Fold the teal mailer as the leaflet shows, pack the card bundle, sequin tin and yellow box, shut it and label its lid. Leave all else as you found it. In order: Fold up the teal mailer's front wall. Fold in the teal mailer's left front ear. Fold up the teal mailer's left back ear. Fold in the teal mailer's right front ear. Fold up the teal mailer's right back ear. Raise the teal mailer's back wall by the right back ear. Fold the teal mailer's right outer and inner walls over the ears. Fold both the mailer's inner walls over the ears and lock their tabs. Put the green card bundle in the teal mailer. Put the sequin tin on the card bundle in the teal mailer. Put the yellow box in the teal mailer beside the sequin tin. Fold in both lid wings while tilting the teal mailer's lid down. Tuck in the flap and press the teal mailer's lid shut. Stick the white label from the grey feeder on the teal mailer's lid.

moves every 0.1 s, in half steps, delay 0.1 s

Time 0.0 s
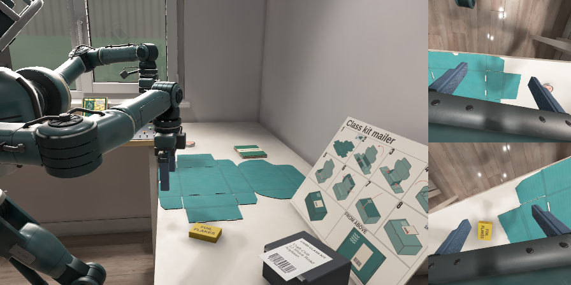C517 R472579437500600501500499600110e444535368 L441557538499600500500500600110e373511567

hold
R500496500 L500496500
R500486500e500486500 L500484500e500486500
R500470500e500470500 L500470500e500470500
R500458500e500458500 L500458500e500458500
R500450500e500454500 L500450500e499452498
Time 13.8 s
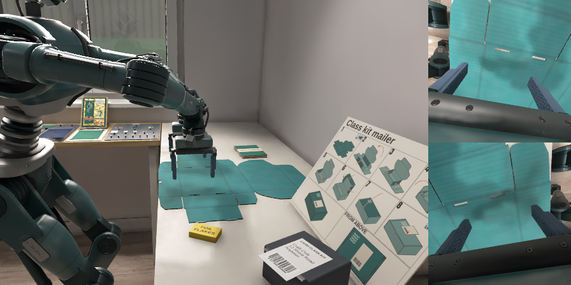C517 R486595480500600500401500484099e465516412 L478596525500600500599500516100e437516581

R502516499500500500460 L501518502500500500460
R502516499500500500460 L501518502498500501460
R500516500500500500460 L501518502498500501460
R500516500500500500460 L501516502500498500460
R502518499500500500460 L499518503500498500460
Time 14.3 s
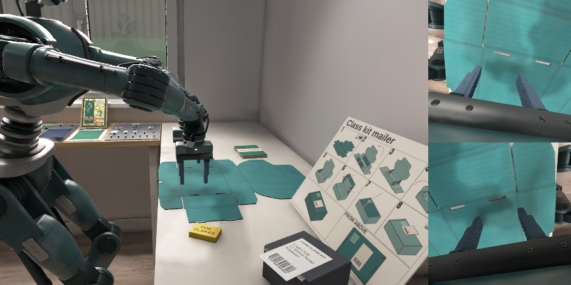C517 R486600480500600500401500484054e465518413 L479601525499600500599501517055e437519580

R503518501500500500460 L499518503500500500460
R501518502500500500460 L499520503500500500460
R500520500500500500464 L500522500500500500464
R499522498 L500522500
R500522500 L500524500
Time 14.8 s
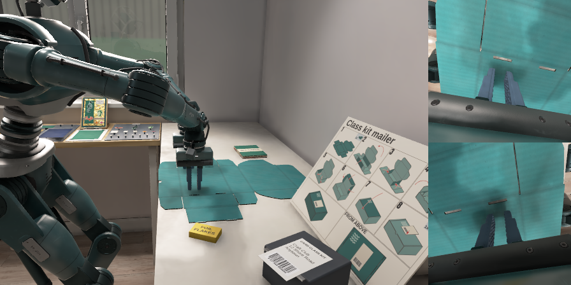C517 R486605480500600500401500484009e464521414 L479606526499600500599501517010e436522579

R497522499 L496522498e501506495
R479518496 L478516494e498500504
R458518492 L459516494e490502515
R456518493 L456516493e491506512
R471514494498498504540 L469512495499500503540
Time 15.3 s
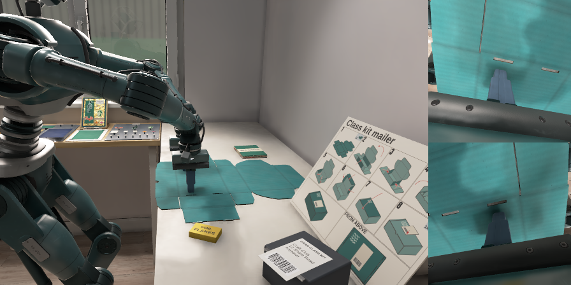C517 R482606479502600501401502484000e464522412 L474608525501600501599499517000e436522580

R488496500500498504500 L482488497499500503540
R504478507503500505500 L484464496500500500540
R531476521511500503500 L480450491499500487540
R549488531515500502500 L465462484503500477540
R552500537518500503500 L453476479506498471500
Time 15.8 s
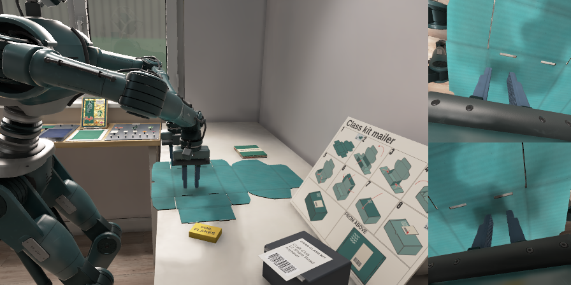C517 R487603483499600507401500484034e464522413 L468600522509600502598491517038e434518584

R549504536517500501500e502510522 L450482474504500467500
R535510523512500500500 L447484473503500466500
R518518510505500501500 L445484474505498465500e511512479
R507528503503500501500 L447484473506498466500
R501528502 L452484475505500469500
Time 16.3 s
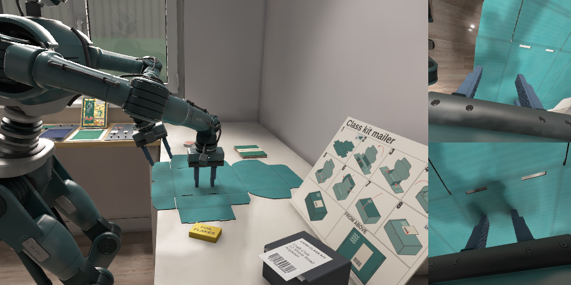C517 R495606489498598517401500484039e464525417 L452594514544590508588456515060e436520581

R498526501 L470490485502500480500
L492498495
R497526499
hold
hold
hold
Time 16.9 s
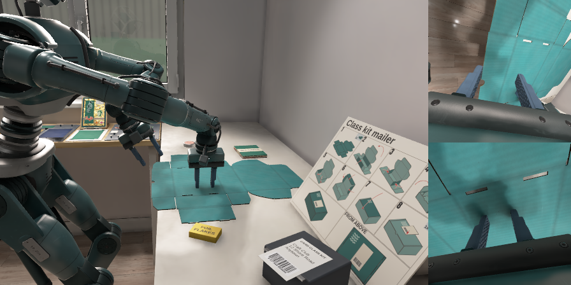C517 R495606489498599517401500484039e464525417 L449594513549587509585450515060e437523578

L505502501
L507502500
hold
hold
hold
L502532499500498500500
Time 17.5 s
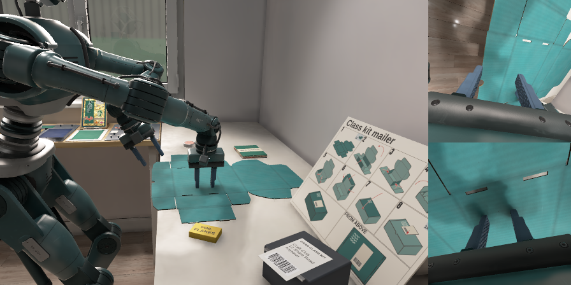C517 R495606489498599517401500484039e464525417 L450594513549587509585450515060e437523578

L501562497
L506566499498498501500
L514556501e497522490
L524532502
L531506505
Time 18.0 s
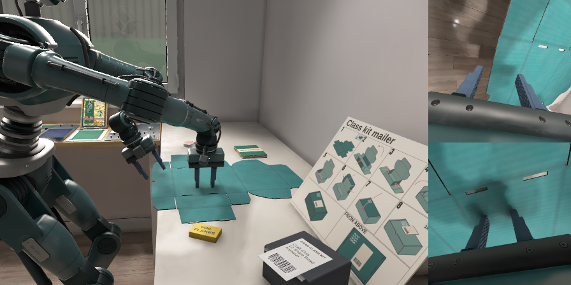C517 R495606489498599517401500484039e464526417 L452608513549587509585450516060e436530575

L527480507
L521462504
L526450505501498502500
L539446507501498502500
L552450509498500508500
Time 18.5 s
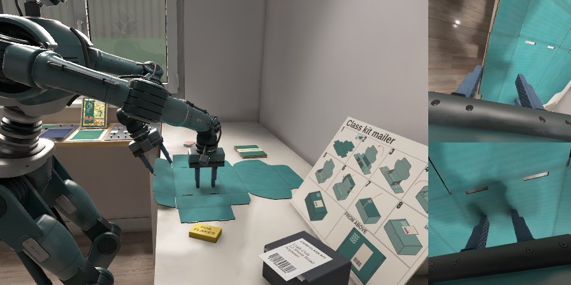C517 R495606489498599517401501484039e464526417 L458598515547588510586452516061e437522578

L559460509498500515500
L564474511498500520500
L565488512495500524500
L568502513495498524500
L568514513495498524500
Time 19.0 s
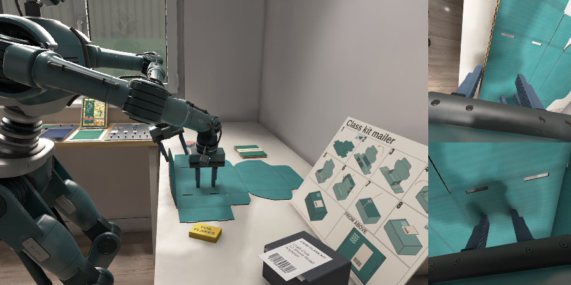C517 R495606489498598517401501484039e464526417 L473592517528596505594472518061e437514581

L560524511498500520500e510502482
L547530509498500513500e511506479
L530522508500500507500e506508487
L508508505501500502500
L473482502501500495500
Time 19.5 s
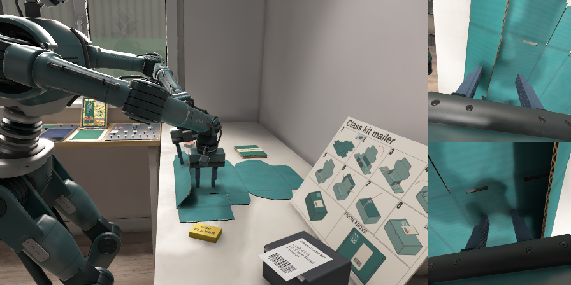C517 R495606489498598517401501484039e464526417 L482596519516599503597484519060e439515577

L443460501502500492520
L426450509502500499500
L423452520499500510500
L427468534498500513500
L434486546499500510500e461482551
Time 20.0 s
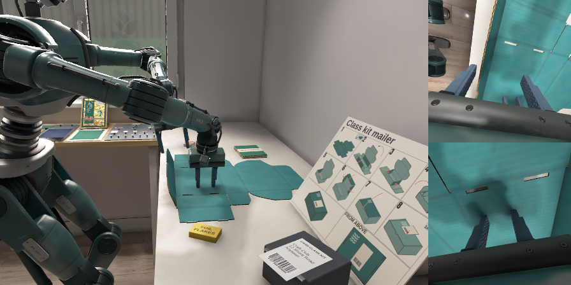C517 R495606489498598517401501484039e464526417 L464585522514599502597485519080e432509588

L439494555500500507500
L441498558
L441500558500500504500
L447502552
L468502533
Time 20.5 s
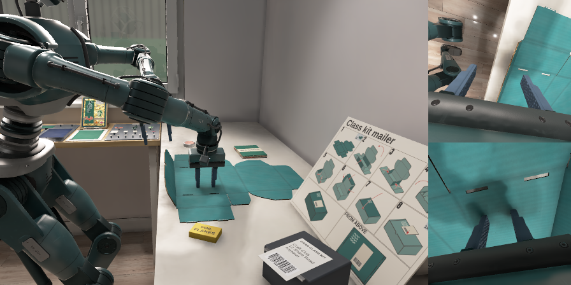C517 R495606489498598517401501484039e464526417 L447584537511599502598489519080e417507603

hold
hold
hold
L484528507500502500500
L467556515500504496500
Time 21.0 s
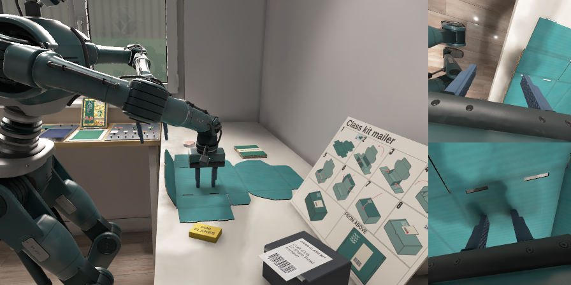C517 R495606489498598517401501484039e464526417 L443588540511599502598489518080e415508605

L473564514500506488500
L493560511503504482500e489532504
L517552509503502477500e498528497
L539538507502500476500
L557514506502500485500
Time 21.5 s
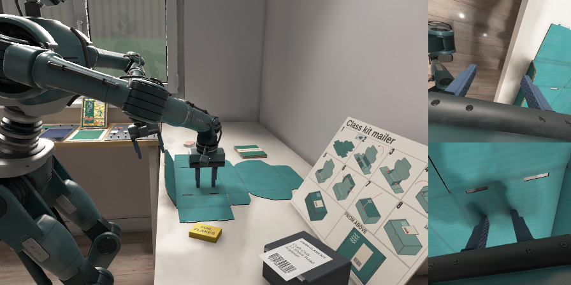C517 R495606489498598517401501484039e464526417 L444601542528596504595472515080e412517606

L567490500501500495460
L569478482500500500460
L560476464500500500460
L548480448
L535486437e556496450
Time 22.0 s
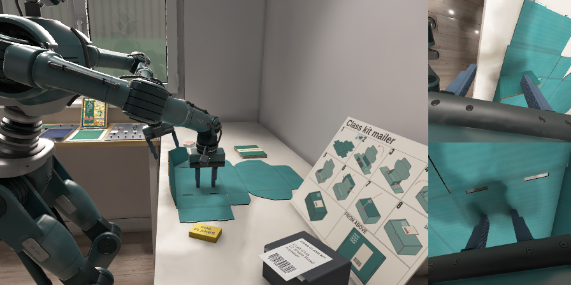C517 R495606489498598517401501484039e464526417 L461596534530595505594470515080e422515598

L525494436
L518500440500502500460
L511506447499500503460
L507508456499500503460
L504512463498500504464
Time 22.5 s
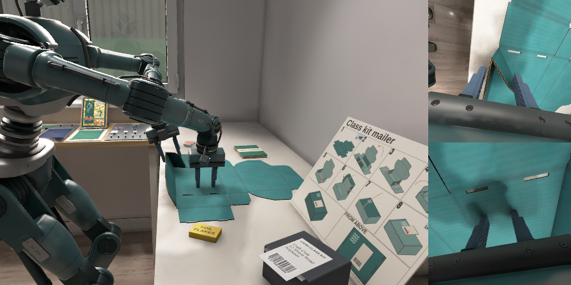C517 R495606489498598517401501484039e464526417 L465596521529596505594470515039e433517586

L504512467499500505500
L504508479
L503502493498502501524
hold
L500502500500500500500
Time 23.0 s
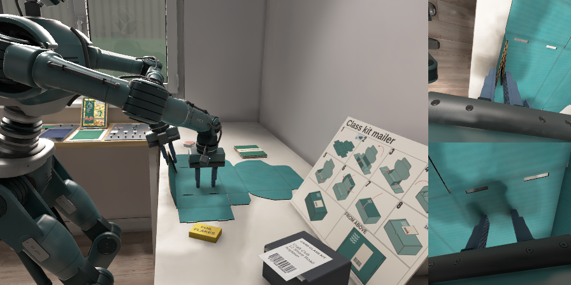C517 R495606489498598517401501484039e464526417 L465598516527596504595473514024e435519582

hold
hold
hold
hold
hold
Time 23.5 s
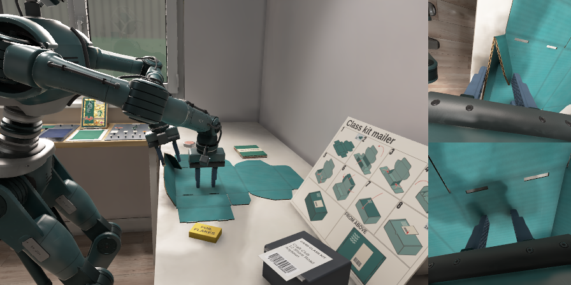C517 R495606489498598517401501484039e464526417 L465598516527596504595472515045e435519582

L503498501
L503482501499500505500
L505462501499500510515
L510446506498496513500
L518440510498488515500
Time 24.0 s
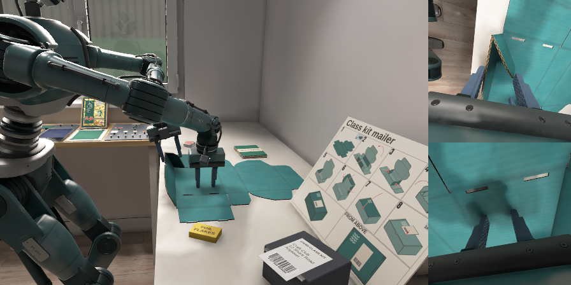C517 R495606489498598517401501484039e464526417 L466590517521598503596478516060e435514583

L545458525494468513500
L570484540490448511500e494490510
L581500550489436509500
L583504553488430507500
L578510556488428507500
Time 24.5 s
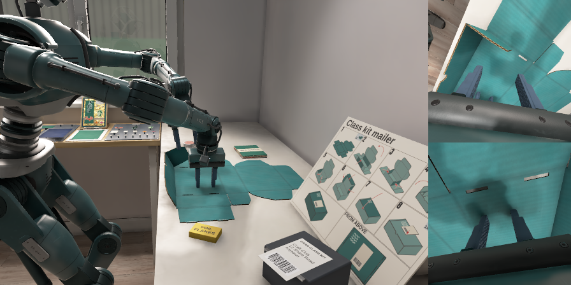C517 R495606489498598517401501484039e464526417 L485585529510599501574492567061e434513585

L571512558488428507500
L567516558490430506500
L562522558490432506500e506512490
L559530556490434506500
L556536551490438506500
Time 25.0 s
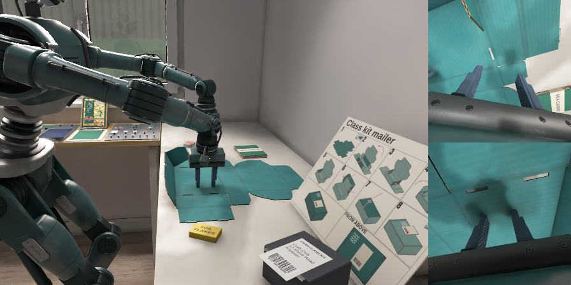C517 R495606489498598517401501484039e464526417 L500589544505600496524503597061e435517583

L552544548490440506500
L548544546491444505500
L529528529497466502500
L511510510500488500500
hold
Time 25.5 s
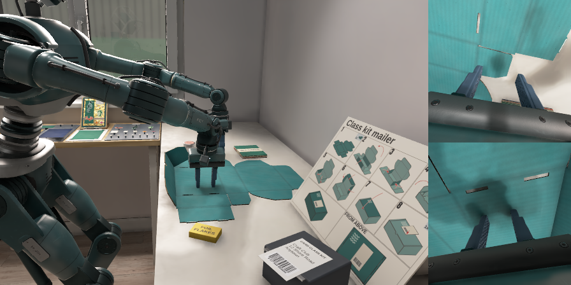C517 R495606489498598517401501484039e464526417 L509597553504600492484509598061e437523577

hold
hold
hold
L502528496
L502552492
L500552493
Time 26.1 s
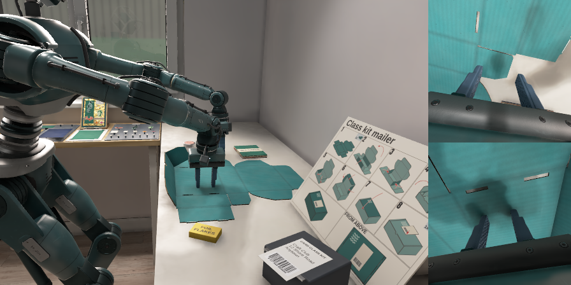C517 R495606489498598517401501484039e464526417 L509602552505600492485509598061e438526575

L502534496
L502524496
L501520497
hold
hold
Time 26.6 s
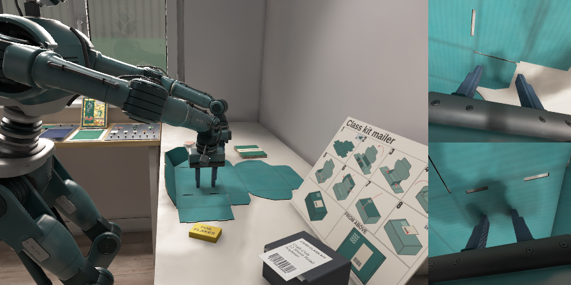C517 R495606489498598518401501484039e464526417 L509607551505600493485508599061e438529572

L502508487
L504502479e507494491
L505488476
L503472486
R493526497 L503460482
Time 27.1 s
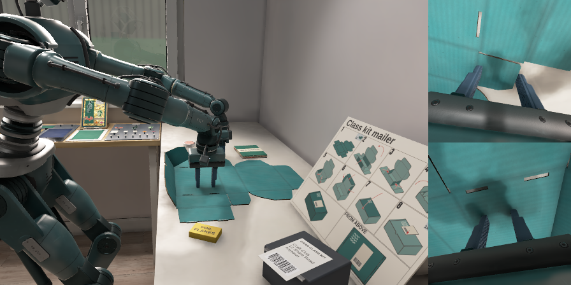C517 R495606489498598517401501484040e464525417 L509604549505600494484507599062e439526572

L505456476
L506456466
L508456458
L507462449
L508470444
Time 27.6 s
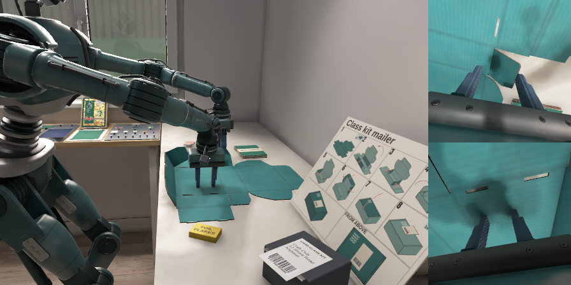C517 R495606489498598517401501484040e464526417 L510592542505600493485507599061e440521572

L509484441
L510492438
L510506438496500500500e516498460
L509516441494500501500
L507530449488500500500
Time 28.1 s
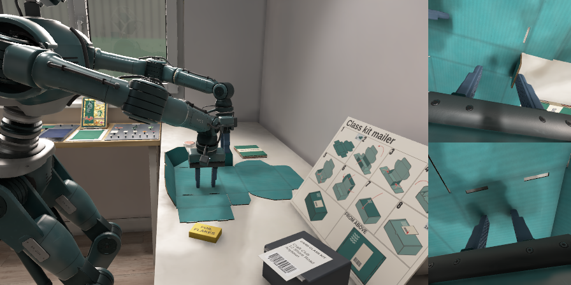C517 R495606489498598517401501484040e464526417 L513589526504600491485509598060e445519562

L507542456480500498500
L506554471477500497500
L506552475479500496500
L502546485487500498500
L502532492
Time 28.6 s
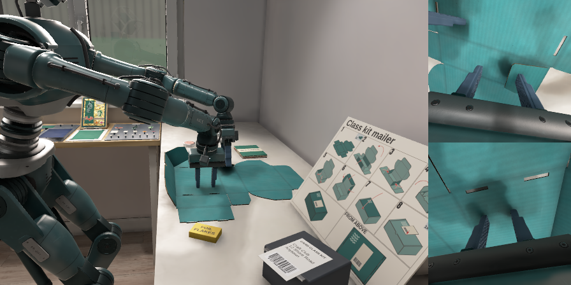C517 R495606489498598517401501484040e464526417 L514601518507597475485526596061e443529558

L502518496
L502502499
L500472504505500501500
L496446509511500503470
L482438520514500503500
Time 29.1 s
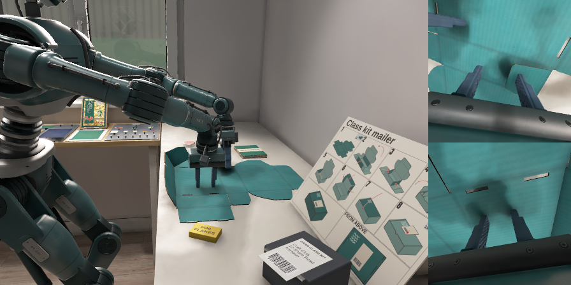C517 R495606489498598517401501484040e464526417 L513597518506598479485522596057e444526559

R493524497 L465444530515500505500e493452555
R493508497 L444468526515500505500
R491486496 L423496515515502505500
R483454494496500498500 L406518507515502505500
R472428491493502492540 L401528501515500505500
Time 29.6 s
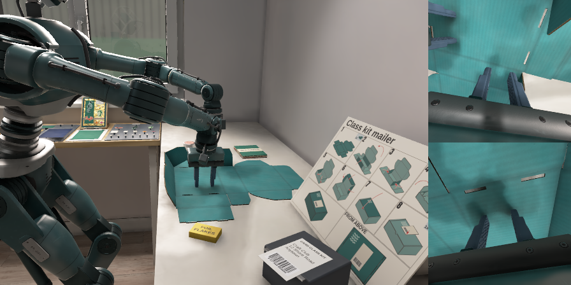C517 R493601488498599516401501484040e464523415 L496591523502600493485507599031e440519574

R446430483490502487500e505444469 L410540498512500505500
R427440478486504485500e503446473 L431548497509500504500
R422450470485504486500e499456475 L461552497
R426458462486504488500e497462476 L487554498
R436470452490502492500 L497548499
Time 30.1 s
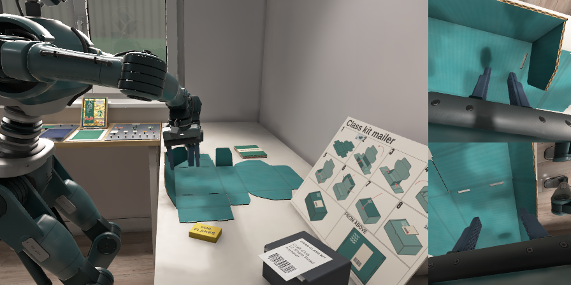C517 R475585481512599504402512486078e464510407 L481603523500600500485500599031e437524577

R447482443 L499536498e501514490
R454492434497500502500 L501530497e501508490
R457498428498500504500 L502528499
R462502427499500505500 L500528500
R467502433
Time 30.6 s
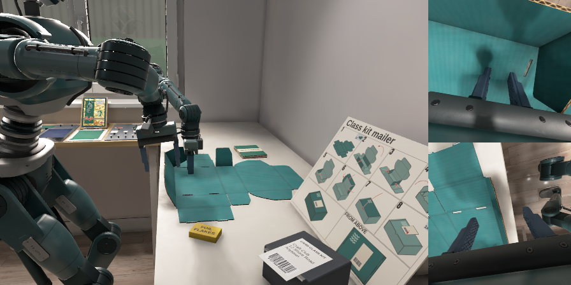C517 R462582463512599502402512486080e458507390 L481608522500600501485499599031e437526575

R481502460
R495502487
hold
hold
hold
hold
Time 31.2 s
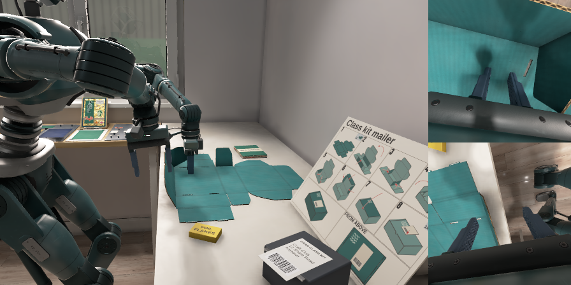C517 R459582458511599501402511486080e455507385 L481608522500600501485499599031e437526575

R507502500
R507504500 L500528500
hold
hold
hold
R482526492500500500500
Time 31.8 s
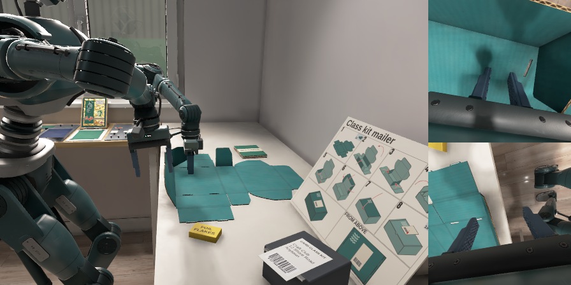C517 R460583458511599501402511486080e455507385 L481608522500600501485499599031e437526575

R462550483500500496500
R463560480501500490500
R479558484503500486500
R507554491504500479500
R532546499504500475500
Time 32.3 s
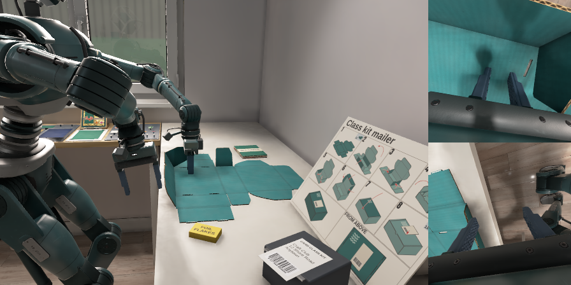C517 R454597454523597503404523487080e452517383 L481608522500600501485499599031e437526575

R553522508503500482500e506506510
R565496515500500493500
R564480529
R555476546500500500460
R539480563500500500460
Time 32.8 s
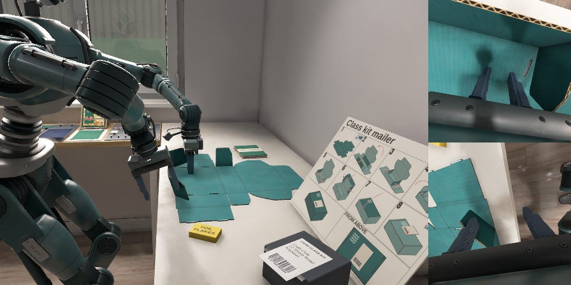C517 R469596462531595504406531487070e456515389 L481608522500600501485499599031e437526575

R525486569500500500460
R513494569500498500460
R506500564500500500460
R500504558500500500464e519506556
R497508550499500503500e515504549
